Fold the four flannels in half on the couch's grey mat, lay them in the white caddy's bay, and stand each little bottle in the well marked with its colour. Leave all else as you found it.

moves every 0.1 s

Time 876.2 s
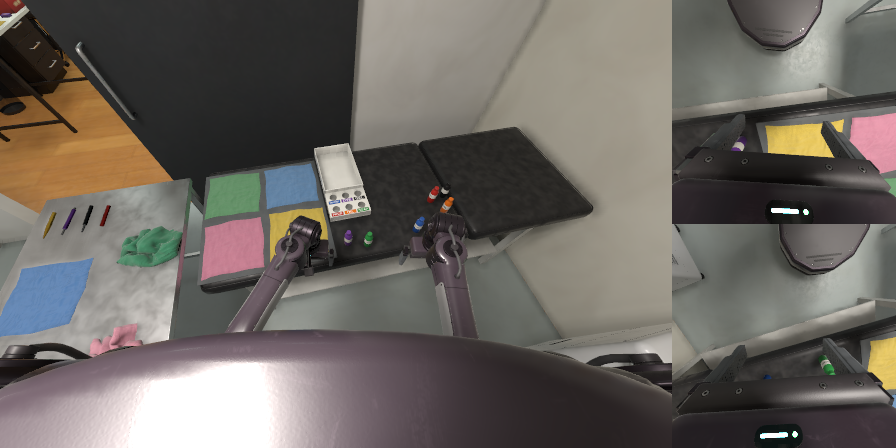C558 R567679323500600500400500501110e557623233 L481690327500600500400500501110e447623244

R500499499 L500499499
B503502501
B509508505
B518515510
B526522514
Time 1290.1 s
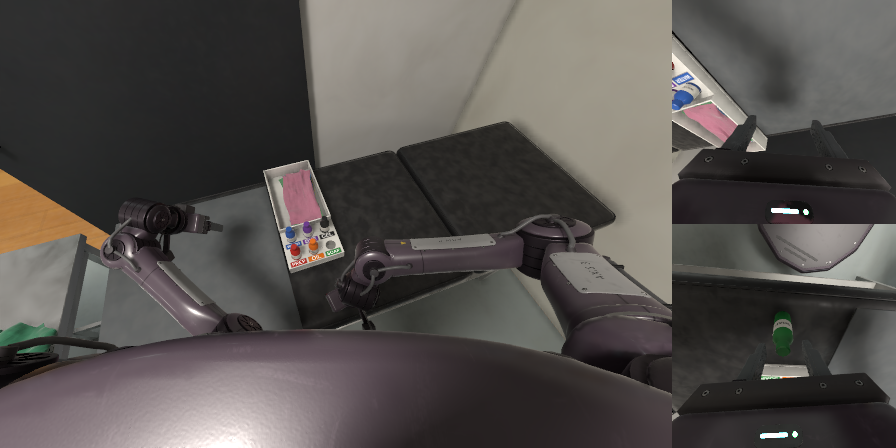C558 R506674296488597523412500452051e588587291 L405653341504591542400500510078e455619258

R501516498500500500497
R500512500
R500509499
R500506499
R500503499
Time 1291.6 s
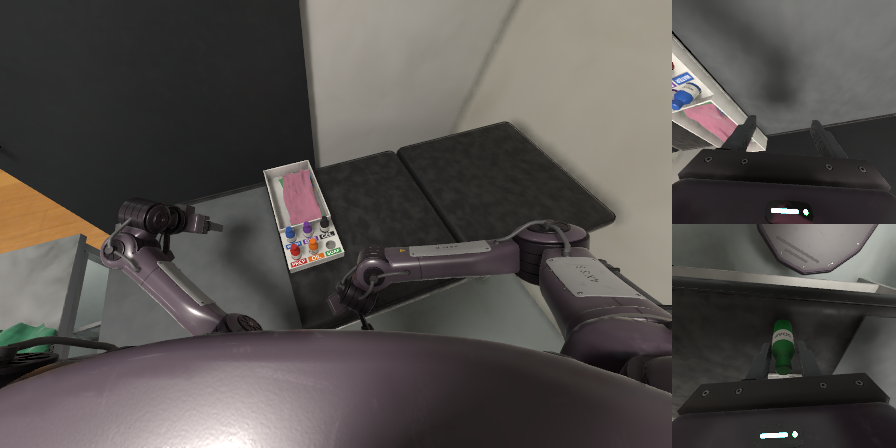C558 R506680296488597522412500452036e588589289 L405653341504591542400500510078e455619258

R500500500501500500497
hold
R501500499500500501497
hold
R501499499500500500497
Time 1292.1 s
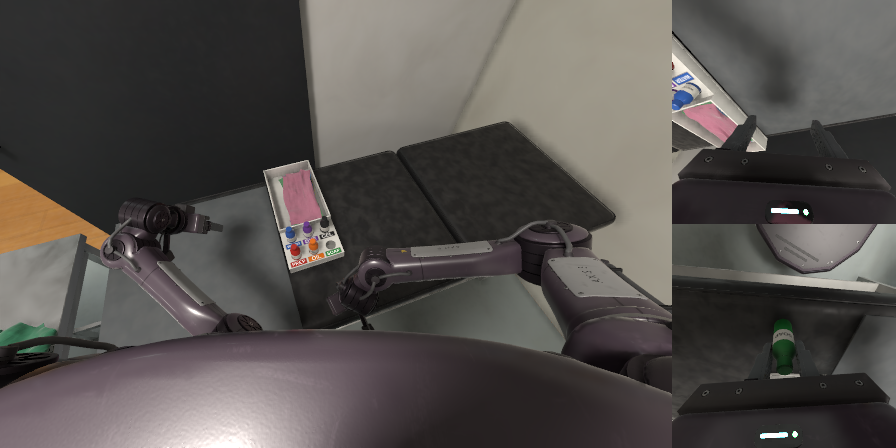C558 R506680296487596523412500452031e588589289 L405653341504591542400500510078e455619258

hold
hold
R500500499
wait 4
R500500499
hold
hold
R500498499
R500496499
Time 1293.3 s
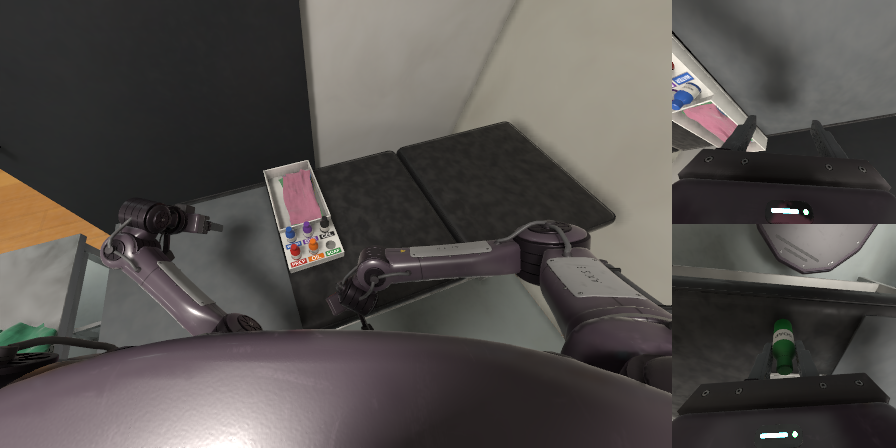C558 R506679296487597523412500452031e588589289 L405653341504591542400500510078e455619258

R500492501
R500488503e499495505
R499484505e498493507
R498481508
R497480513
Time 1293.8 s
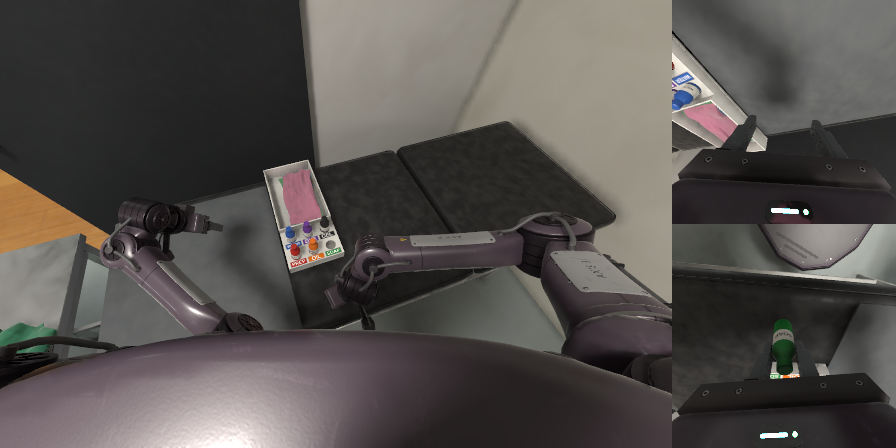C558 R505671299487597523412500452031e588587291 L405653341504591542401500510078e456619258

R496480518
R495482524
R494486529500501500500
R493490535
R492494538500501500500e488491510
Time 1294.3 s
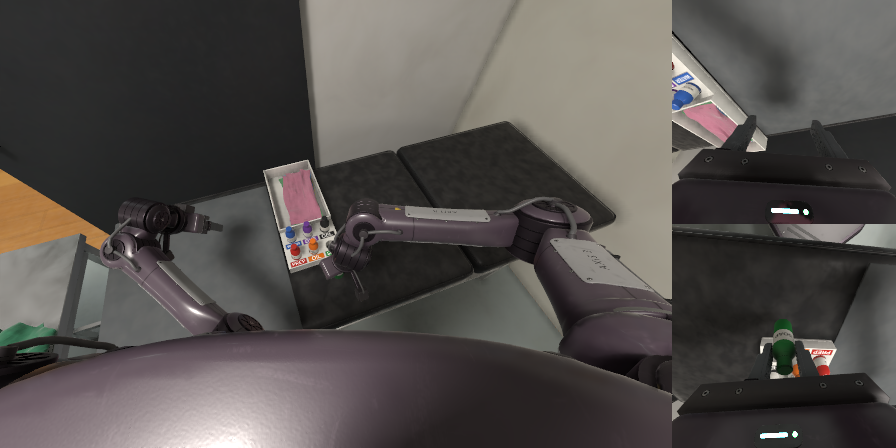C558 R502664313488597523412500452031e584583296 L405653341504591542400500510078e456619258

R492497540e486491510
R492499539500501500500e485493509
R493501536
R494504532501501500500
R495506525
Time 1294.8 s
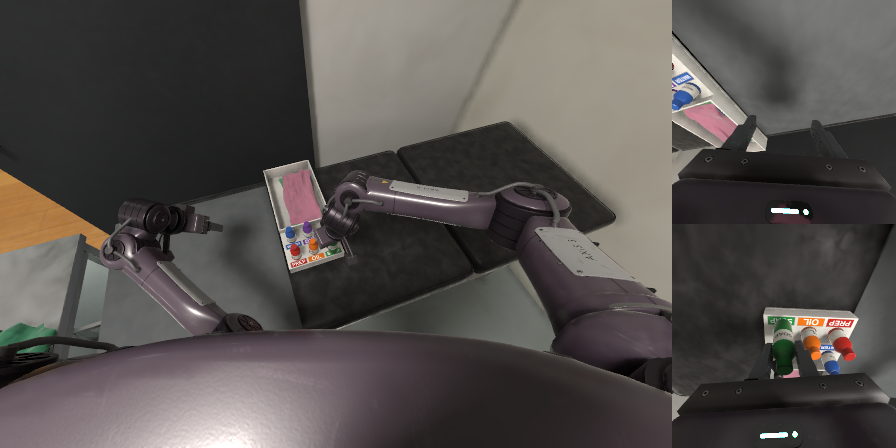C558 R497665336489597523411500454031e576580300 L405653341504591542400500510078e456619258

R496506519
R498506512
R499505507
R501504503
R501502501
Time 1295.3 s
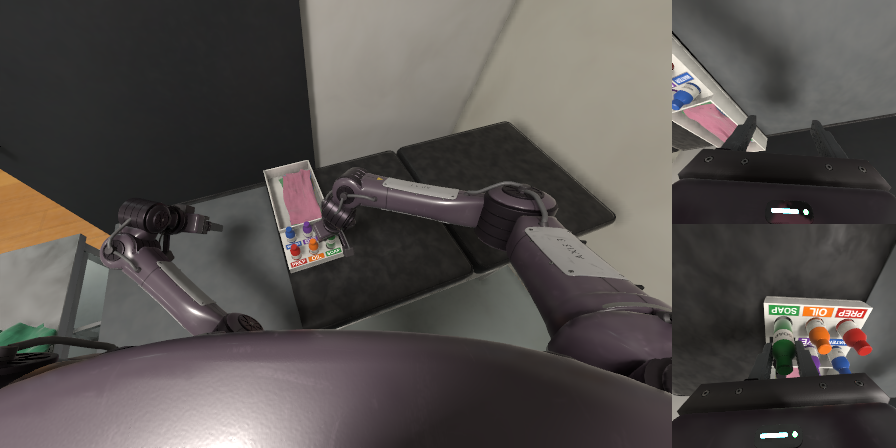C558 R496669341488597523411500454031e572580301 L405653341504591542400500510078e456619258

hold
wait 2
R500500499
R500501499
R501502499
R501503499
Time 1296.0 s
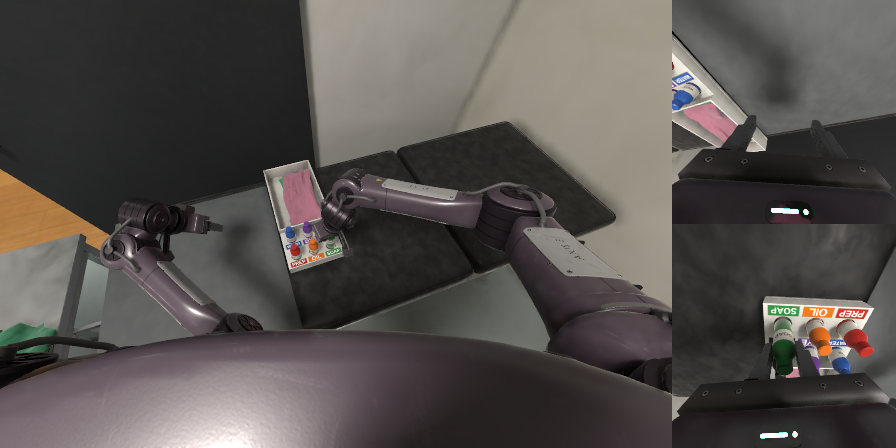C558 R496669342488597523411500454031e572581300 L405653341505591542400500510078e456619258

R501504499
R500504499
R500505498
R501507498
R501508499
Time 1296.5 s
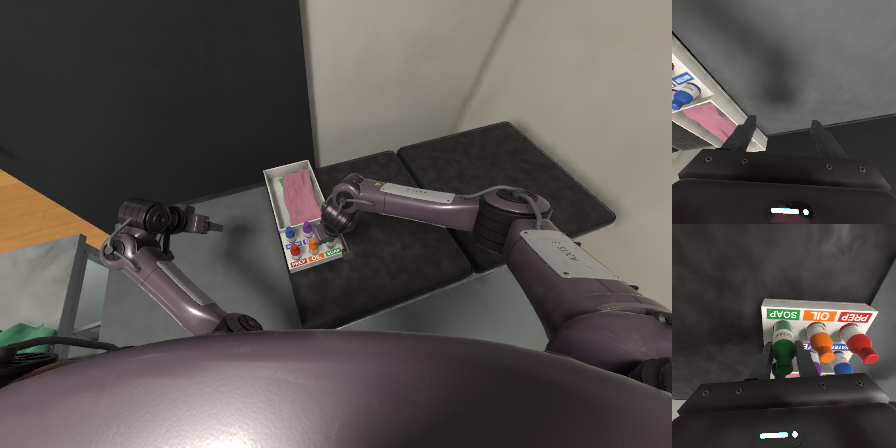C558 R496673341488597523411500454031e571582300 L405653341504591542400500510078e456619258

R501508500
R501508499
R501507499
R501505499
R501503499
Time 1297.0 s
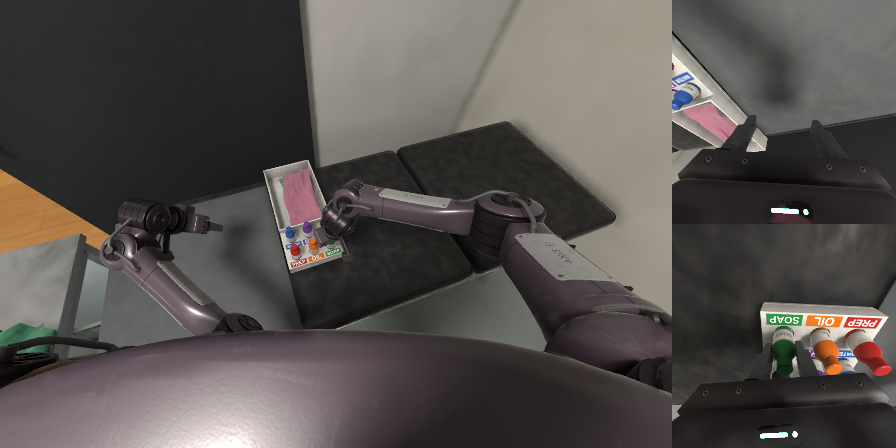C558 R496677342488597523411500454031e570584299 L405653341504591542400500510078e456619258

hold
hold
R500500499500500500512
hold
hold
R501500499
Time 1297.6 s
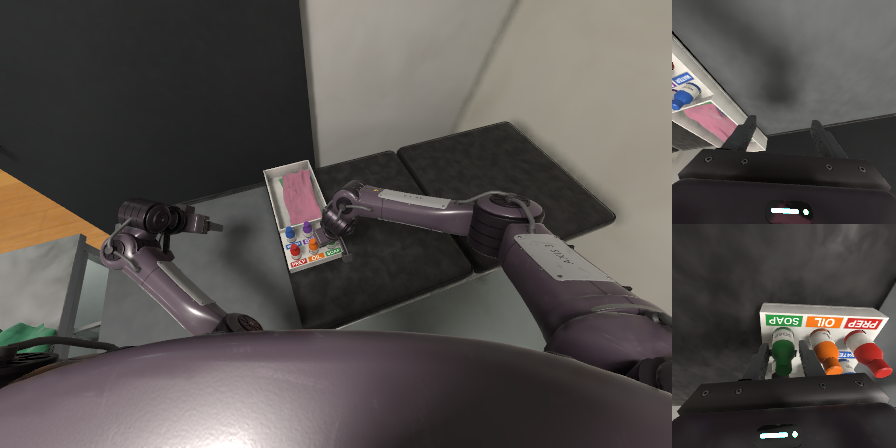C558 R496678342488597523411500454043e570584299 L405653341504591542400500510078e456619258

hold
hold
hold
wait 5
R501497499e499496503
R501494499
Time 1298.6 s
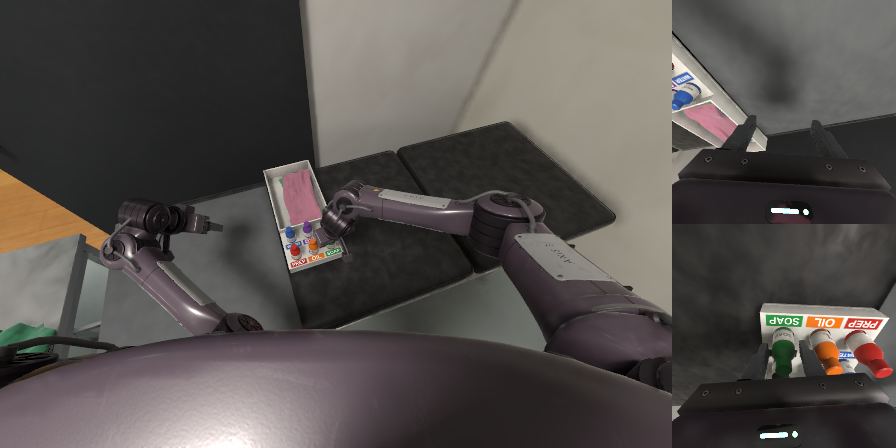C558 R496678342488597523411500454043e570583300 L405653341504591542400500510078e456619258

R501490499
R501486499
R501482499
R501479499
R503478498500501500500
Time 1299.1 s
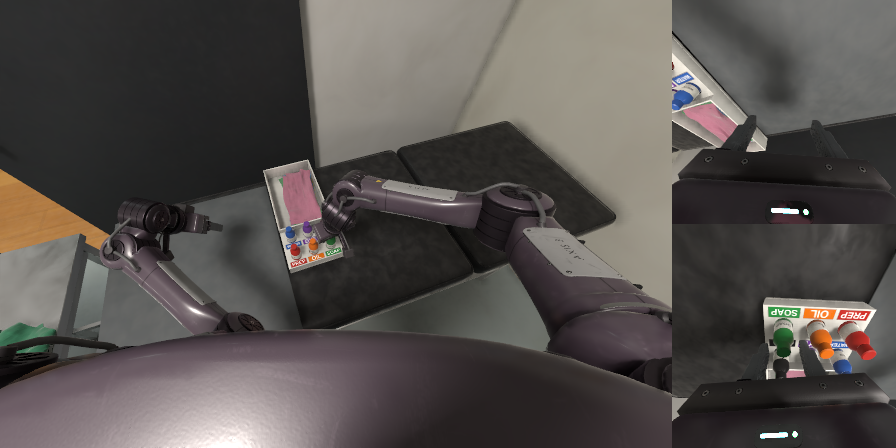C558 R496670341488597523411500454043e572580301 L405653341504591542401500510078e456619258

R505476497500501501505
R510475496501501501500
R515476495502501501511
R522478494502502501500e522489497
R528480495502503501509
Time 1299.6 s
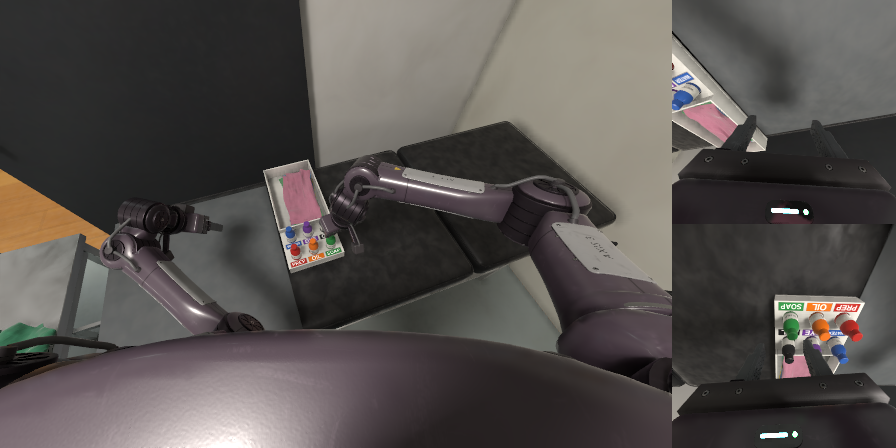C558 R501657340487596526410500456054e582575300 L405653341505591542401500510078e456619258

R535484495502504501500
R540486496503506501510
R544487497503506501500
R545489498502506501509
R544491498502507501500e533488478
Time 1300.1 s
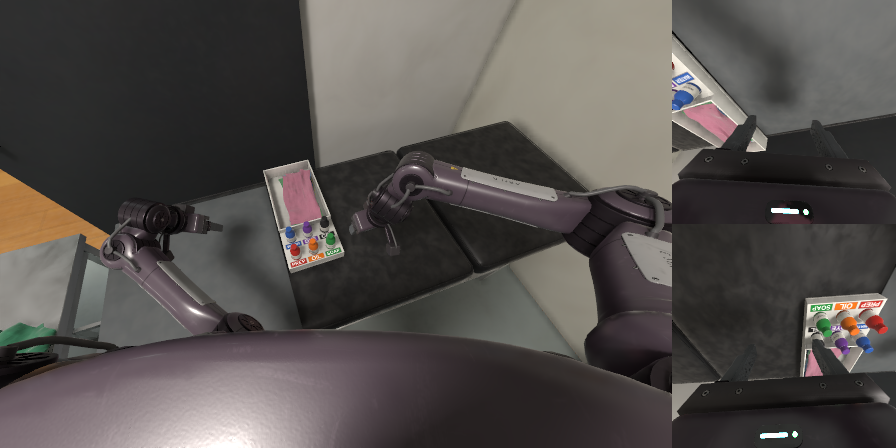C558 R525649338488594532406500466082e602571290 L405653341504591542401500510078e456619258

R542491498502506500506
R535492498502505500500
R528494498502504501500
R519495499501503501500
R512497499
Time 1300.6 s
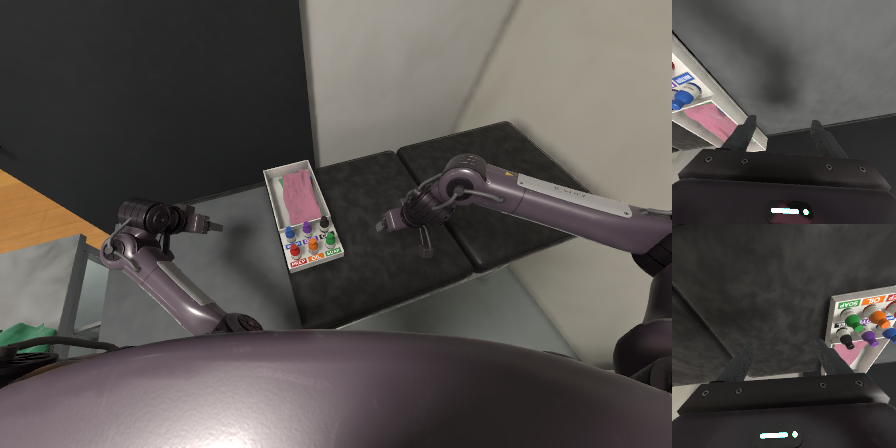C558 R543645338490593536403499475088e615566279 L405653341504591542401500510078e455619258

R505498499
R501499499501500499503
hold
R499500498500500500500
hold
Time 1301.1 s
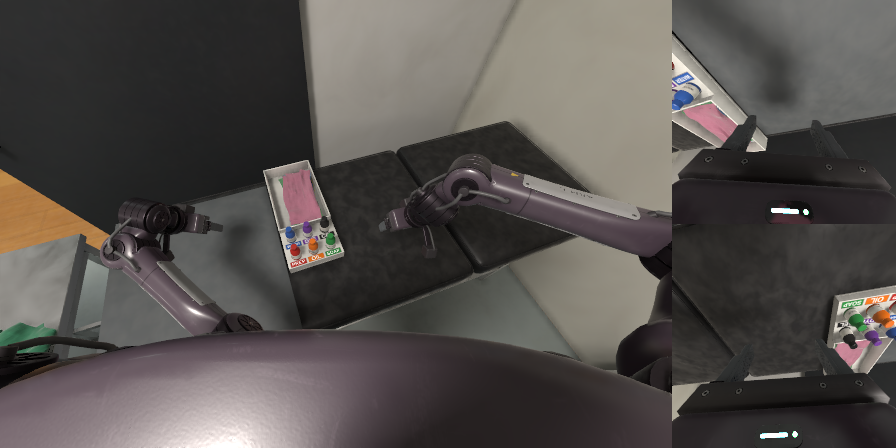C558 R544645337491593537403500476091e616566278 L405653341504591542400500510078e455619258

R500499499
hold
hold
hold
hold
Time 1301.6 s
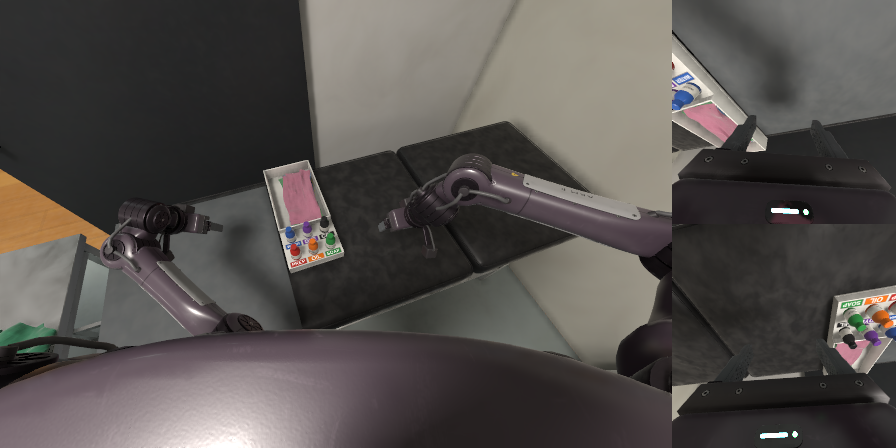C558 R544645337491593536403500476091e616566278 L405653341504591542400500510078e455619258

hold
R499500499
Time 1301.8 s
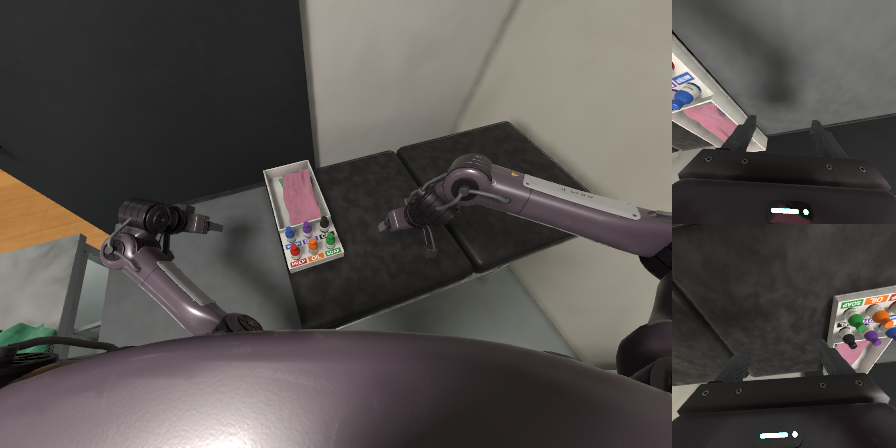C558 R544645338491593536403500476091e616566278 L405653341504591542400500510078e455619258

hold
hold
hold
hold
hold
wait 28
done
